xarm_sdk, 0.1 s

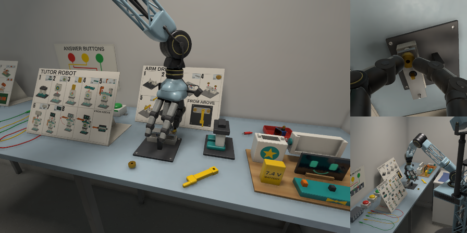R 713 -47 90, -3 0 -100, -100 0 3, 11, tips 0 -18 175, 30 113 167, 0 16 176, -30 111 167. Base. Camera 246 -341 369, 78 48 -41, 53 -85 0
arm.set_servo_cartesian([713.0, -46.7, 90.1, 178.0, 0.0, -90.0])
arm.set_gripper_position(60)
arm.move_thumb(0.0, -18.5, 175.2)
arm.move_index(30.3, 112.7, 166.6)
arm.move_middle(0.0, 15.6, 176.4)
arm.move_ring(-30.3, 110.8, 167.5)
base.move(0.0, 0.0, 0.0)

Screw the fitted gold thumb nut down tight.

arm.set_servo_cartesian([713.3, -45.2, 95.6, 178.0, 0.0, -85.5])
arm.set_gripper_position(71)
arm.move_thumb(0.0, -20.5, 175.2)
arm.move_index(30.3, 121.8, 159.1)
arm.move_middle(0.0, 17.1, 177.5)
arm.move_ring(-30.3, 121.3, 159.8)
